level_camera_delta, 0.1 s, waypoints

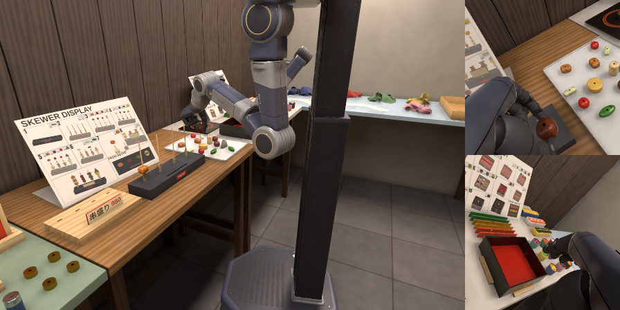R 255 244 1505, -9 94 33, -25 -34 91, 96, tips 15 -12 123, 21 106 124, 4 106 125, -13 107 122, -28 104 102. L -130 332 1054, 18 95 25, 81 0 -58, 13, tips 15 -27 124, 15 -65 125, 7 -44 63, -11 -43 56, -22 -42 51. Base. Camera 497, 0 39 92, 100 1 0

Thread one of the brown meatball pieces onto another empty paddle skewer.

R500500500500499500500t500500500 L462477453500466500487t501490498i502510498m500500500r501501500l500500500 B500500500
